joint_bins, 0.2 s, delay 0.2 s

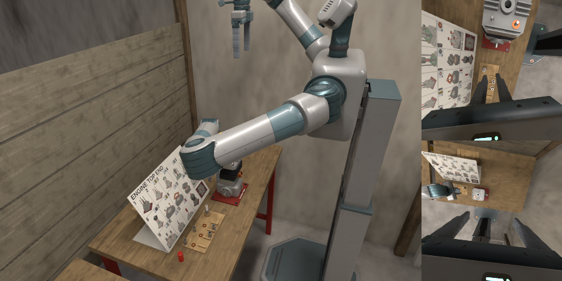R joints 134 24 -90 103 -47 98 -98, 438 -60 705, 0 0 -100, 0 -100 0, 128. L joints 78 52 -99 125 -107 78 3, 470 246 221, 0 -1 -100, -95 -31 1, 25. Torso joints 923. Base. Camera 50 1110 977, 38 -78 -50, -91 -40 -6

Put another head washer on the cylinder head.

128 128 128 128 128 128 128 255 116 129 123 111 120 112 133 49 129 128 128 128
